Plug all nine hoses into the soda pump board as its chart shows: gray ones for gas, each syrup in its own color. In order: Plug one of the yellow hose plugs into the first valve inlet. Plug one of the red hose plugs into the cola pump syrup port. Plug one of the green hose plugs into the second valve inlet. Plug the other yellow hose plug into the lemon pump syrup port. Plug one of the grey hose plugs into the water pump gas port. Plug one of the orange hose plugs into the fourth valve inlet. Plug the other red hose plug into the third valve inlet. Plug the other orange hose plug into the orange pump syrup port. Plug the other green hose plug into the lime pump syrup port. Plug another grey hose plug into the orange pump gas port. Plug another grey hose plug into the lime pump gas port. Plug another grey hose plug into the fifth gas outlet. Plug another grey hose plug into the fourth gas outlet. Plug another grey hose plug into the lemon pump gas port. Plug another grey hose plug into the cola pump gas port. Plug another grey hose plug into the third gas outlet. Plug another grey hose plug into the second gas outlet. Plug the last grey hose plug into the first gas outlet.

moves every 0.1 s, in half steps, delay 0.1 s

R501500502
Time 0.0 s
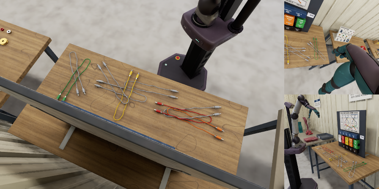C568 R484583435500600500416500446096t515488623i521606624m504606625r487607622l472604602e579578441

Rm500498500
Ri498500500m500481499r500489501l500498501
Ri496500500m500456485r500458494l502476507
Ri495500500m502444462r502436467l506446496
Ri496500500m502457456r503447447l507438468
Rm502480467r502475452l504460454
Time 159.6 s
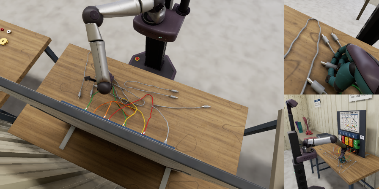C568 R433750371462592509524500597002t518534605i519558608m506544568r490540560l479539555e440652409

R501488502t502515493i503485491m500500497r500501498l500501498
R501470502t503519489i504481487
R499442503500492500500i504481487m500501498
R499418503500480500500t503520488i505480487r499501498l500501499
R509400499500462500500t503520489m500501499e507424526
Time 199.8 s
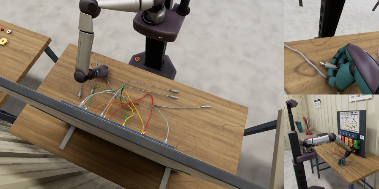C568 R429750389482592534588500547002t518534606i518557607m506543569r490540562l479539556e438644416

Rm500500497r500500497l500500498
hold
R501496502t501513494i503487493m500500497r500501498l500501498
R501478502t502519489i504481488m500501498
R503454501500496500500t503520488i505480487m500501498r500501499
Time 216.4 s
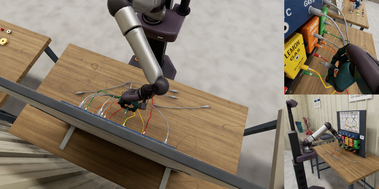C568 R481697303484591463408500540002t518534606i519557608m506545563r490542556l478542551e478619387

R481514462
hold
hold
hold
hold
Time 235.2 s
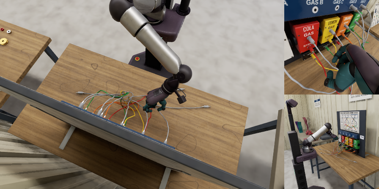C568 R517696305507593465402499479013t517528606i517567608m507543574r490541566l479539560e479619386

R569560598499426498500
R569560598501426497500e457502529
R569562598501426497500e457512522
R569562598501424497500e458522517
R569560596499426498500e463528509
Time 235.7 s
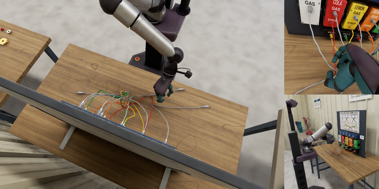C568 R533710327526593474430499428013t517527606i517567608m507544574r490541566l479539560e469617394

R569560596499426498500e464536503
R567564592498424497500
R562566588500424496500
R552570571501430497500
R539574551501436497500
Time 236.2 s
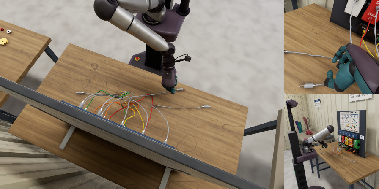C568 R549724348537593493482499402013t517527606i517567608m507543574r490541566l479539560e462626394

R520572528499448498500e474566488
R506564510499458498500e474558493
R499542503500476500500
R498520501
R498504501500498500500
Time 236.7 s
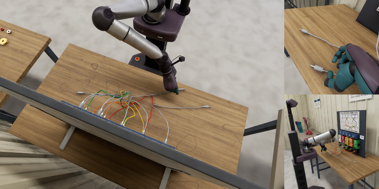C568 R553738353538592506515500401013t517527606i517567608m507543574r490541566l479539560e457638391

hold
hold
R517512504
R532528506502502499500
R540542508
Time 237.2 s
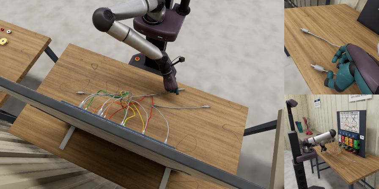C568 R554739353538592506516500401013t517527606i517567608m507544574r490541566l479539560e457639391

R536548505500504500500
R524544504
R512536504
R502522503499500498500
hold
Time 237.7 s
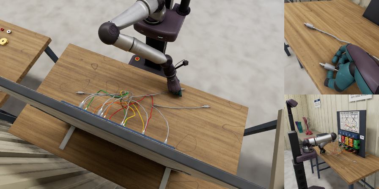C568 R560749354539592506514500401013t517527606i517567608m507543574r490541566l479539560e461652384

hold
Rt500505500i500495500
hold
hold
Ri501495500
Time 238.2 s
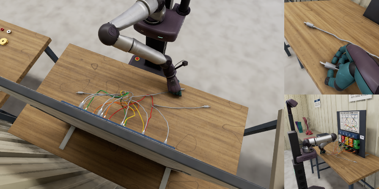C568 R560750354539592506514500401007t517531606i518563608m507543574r490541566l479539560e461654384

Rt500501500i501495500
Rt500501500i500495500
Rt500499499i500499499
Rt501504497i501496497m500500498r500500498l500501498
Rt501508495i501492495m500500497r500500497l501500497
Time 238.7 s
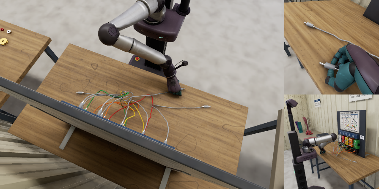C568 R560750354539592506514500401005t517532606i518559608m507544574r490541566l479539560e461654384

Rt502510495i502491495m500500497
Rt501510496i502490496m500500497r500500497l501501497
Rm500500497r500500497l501501497
Rm500500497
Ri501490495m500500497r500500497l500500498
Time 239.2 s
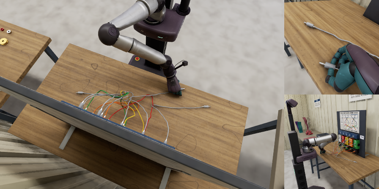C568 R560750354539592506514500401002t518534606i519558608m507544569r490541562l479540555e461654384

hold
Rm500500497r500500497l500500498
R499496503t501512494i502488493m500500497l500501498e495502503
R499478503t502518489i504482488r500501498e499486506
R498456501500504500500t502519488i504481487m500501498
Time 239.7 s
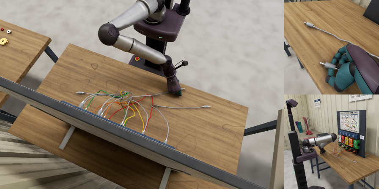C568 R560749354539592506514500401002t518534606i518558608m507544565r490541558l479540552e460654384

R498428501500514500500t503521488i505480487r499501499l500501499
R496408500500528500500r499501499
R482392497500546500500e512418519
R463386490500560500500e508416528
R437392483500568500500r500501499e495418541
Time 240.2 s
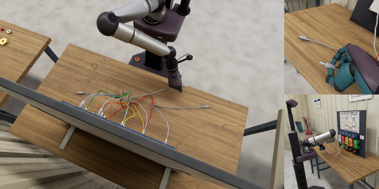C568 R558731353540592498494500400001t518534606i518557608m507545563r490542557l478542551e462640386

R416400475500570500500
R402410472500570500500
R397414468500570500500
R396416466500570500500e491438560
R396416462500568500500e493448556
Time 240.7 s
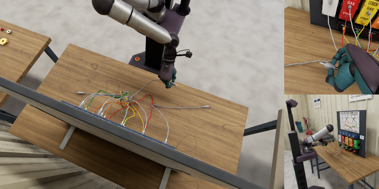C568 R539710346533592478444500417001t518534606i518557608m507545563r490543556l478542551e460622398

R397418456500568500500e498456549
R398422451500570500500e506460536
R402426441500570500500e513470518
R404430433500570500500
R407432426500568500500
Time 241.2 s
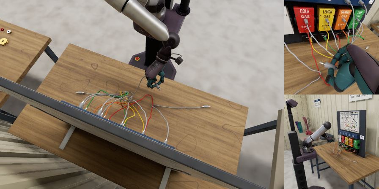C568 R516692334518591464409501458001t518534606i518557608m507545563r490543556l478542551e460612408

R407434424498568501500
R407436424498568501500e530502465
R409438423498568501500e531512455
R410442420498566501500e534522445
R412450416498562501500
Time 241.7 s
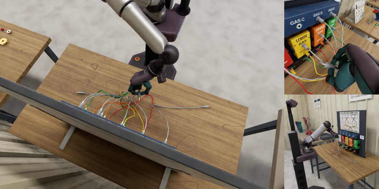C568 R494678316497591459400501509001t518534606i518557608m507545563r490543556l478542551e466611403

R423470414498548501500
R434492414498532501500
R452510424498516501500
R466516439
R482512464
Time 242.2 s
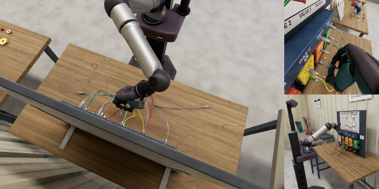C568 R479675297485591462407501538001t518534606i518557608m507545563r490543556l478542551e474619389

hold
R497500499
hold
hold
hold
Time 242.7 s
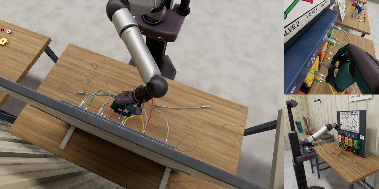C568 R477676294485591462407501538001t518534606i518557608m507545563r490543556l478542551e476622386

hold
hold
hold
hold
hold
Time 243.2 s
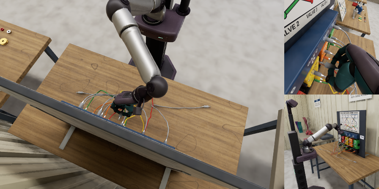C568 R477676294485591461407501538001t518534606i518557608m507545563r490543556l478542551e476622386

hold
R499494494504506500500
R500492488511510498500
R499492484514510496500
R498492485511506495500
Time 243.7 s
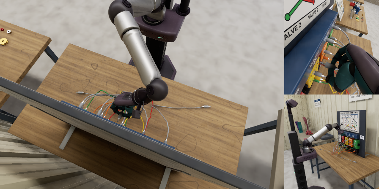C568 R477675292484593466409500541001t518534606i518557608m507545563r490543556l478542551e478623384

R495494489507502496500
R493496493
R494498494
R494498494
hold
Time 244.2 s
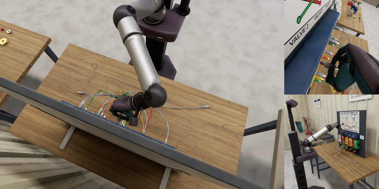C568 R476675290486594470409500542001t518534606i518557608m507545563r490543556l478542551e482626380

hold
hold
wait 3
R498498501
R497498499
R495500496
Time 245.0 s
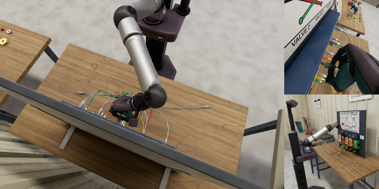C568 R476675289486594470409500542002t518534606i518557608m507545563r490543556l478542551e483627380

R496498493
R494498490
R494498487
R494496487
R493496485
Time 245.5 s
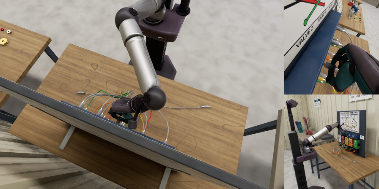C568 R476675287486594470409500543001t517534606i518557608m507545563r490543556l478542551e484628378

R492496484
R492498484
hold
hold
hold
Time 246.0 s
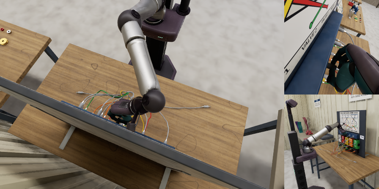C568 R475674286486594470410500543001t515535606i518558608m507545563r490543556l478542551e487630377

hold
R496500498
R498500504
R500502507
R500500507
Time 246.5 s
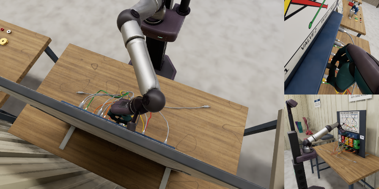C568 R475675286486594470409500543001t516535606i518557608m507545563r490543556l478542551e486629377

hold
R500500504
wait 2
Rt501511494i502489494
Rt499500500i500499500
Rt500498500i500502500
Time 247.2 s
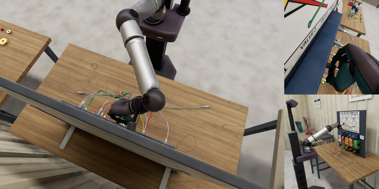C568 R475675286486594470409500542001t517534606i518557608m507545563r490543556l478542551e485629378

Rt500496500i499504500
Rt500492501i499509499m500499503r500499502l500499501
Rt500491501i499509499m500500506r500499504l501497503
Rt501496500i500506499m500498507l500498505
Rt501500500i500501500m500500506r500499506l500499503
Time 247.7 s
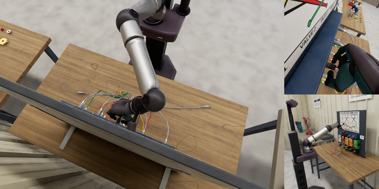C568 R475675286486594470409500542013t516527607i517566608m507544566r490542558l478541552e485629378

R501486509m500500505l500500502
R506464520r500499505l501500502
R513446544500504500500t500501500i500499500m500500503r500499503
R526442571498508501500r500500502e489434542
R513462593498514501500r500500501l500500502e485420559
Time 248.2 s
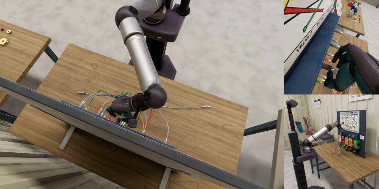C568 R476670289486594470410500543014t517527607i517567608m507544573r490540565l479539557e484625380

R480494604498520501500e470428569
R442526600500522500500l500500502
R416548588500522500500
R404560577500520500500
R401562572500520500500
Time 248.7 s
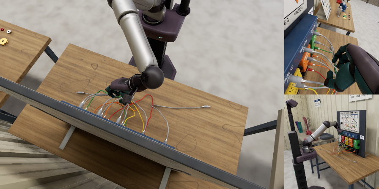C568 R470670309480594471416500555013t517527607i517567608m507543574r490540566l479539559e476612394

R400562570500518500500
R400560570500518500500
R402562569498518501500
R403564568498518501500
R405566567498518501500
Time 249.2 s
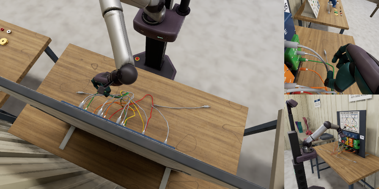C568 R448684325476593473425500566013t517527607i517567608m507543574r490540566l479539559e464612404

R407570566500518500500
R407574563500520500500e452532525
R409578562498520501500
R411580561499518503500
R413582561499518503500
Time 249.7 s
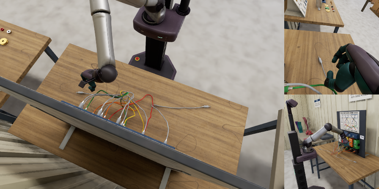C568 R426700339472593476436500576013t517527607i517567608m507543574r490540566l479539559e454617411

R420586557499518503500
R426596551498520501500
R443602541498518501500
R465604524498516501500
R487596513499514503500
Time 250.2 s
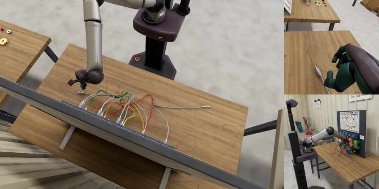C568 R408721351468592480447500585013t517527607i517567608m507543574r490540566l479539559e446628413

R498580504499512503500e489564474
R501556502499508503500
hold
R501508502500502500500
hold
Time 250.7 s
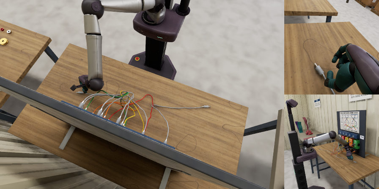C568 R406738352465592482454500589013t517527607i517567608m507543574r490540566l479539559e443639408

hold
R501498502
hold
hold
R503498501
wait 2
R490514492
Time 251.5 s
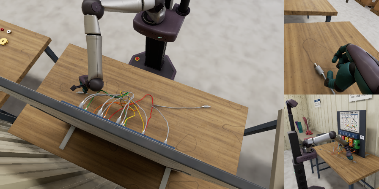C568 R407738352465592483455500589013t517527607i517567608m507543574r490540566l479539559e443640408

R479530482498502501500
R473544477498504501500
R476548480500504500500
R484544489
R492536495
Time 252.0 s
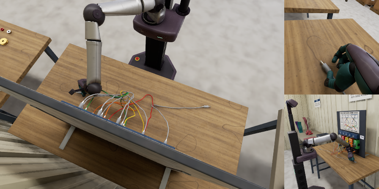C568 R403744348465592483456500590013t517527607i517567608m507543574r490540566l479539559e444647404

R499522498
hold
hold
Rt500505500i500495500
hold
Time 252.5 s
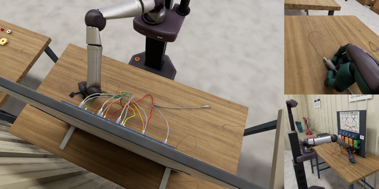C568 R401750347465592483457500590013t517527607i517567608m507543574r490540566l479539559e444651402

hold
Ri500495500
Rt500499499i500498499
Rt501502498i501495498m500500498r500500498l500500499
Rt501506496i501493496m500500497r500500497l501500497
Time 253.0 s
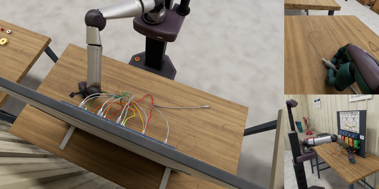C568 R402750347465592483457500590006t517531607i518561608m507543574r490540566l479539559e444651402

R501498502t501504498i501496498m500500497
Rt500504499i501496499m500500497r500500497
Rm500500497r500500497l501500498
Rm500500497l500500498
Rt500504499i500495498m500500497r500500497l500500498
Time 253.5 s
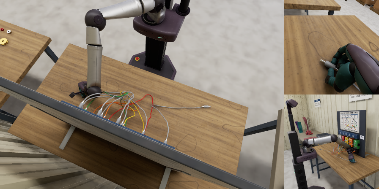C568 R402750347465592483457500590003t518533605i519559607m507544570r490540562l479539556e444651402

Rm500500497l500500498
hold
Ri501495498m500500497r500501497l500501498
hold
hold
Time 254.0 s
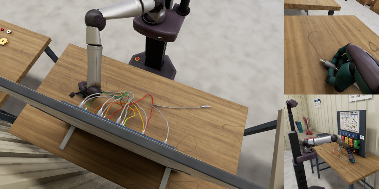C568 R402750347465592483457500590002t518534606i518558608m507544566r490540559l479540553e444651402

R511490517t501505498i501494497m500501498r500501499l500501499
R524478530t501509496i502491495
R539458544498496501500r499502499l500501499
R553442547500490500500t501510496i502490495
R565424551500484500500t502512494i502488493
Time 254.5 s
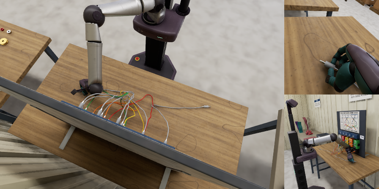C568 R405746351464592483456500590003t518534606i519558608m507545563r490542557l478541551e443646406

R575412552500480500500t502514493i502486492
R581406551500478500500t502516492i502485491
R587404545500478500500t503518490i502483489e524404553
R595408528500478500500t503520489i503482488
R602412512500478500500t504520488i504481487
